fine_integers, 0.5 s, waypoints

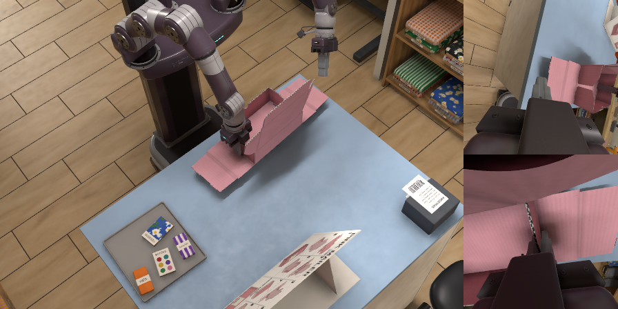R 488 -128 61, 6 0 -100, 8 -100 1, 6. L 449 292 79, 47 -45 -76, 7 -84 54, 0. Base. Camera 1338 -719 1584, -46 31 -83, 63 77 -7
48823,-12779,6056,31333,1304,986,633,44860,29248,7851,25170,2674,6039,0,0,0,0

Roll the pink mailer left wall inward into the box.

48762,-12806,6095,31370,1302,1001,0,44930,27839,5915,25177,2675,6034,15,3,4,-3
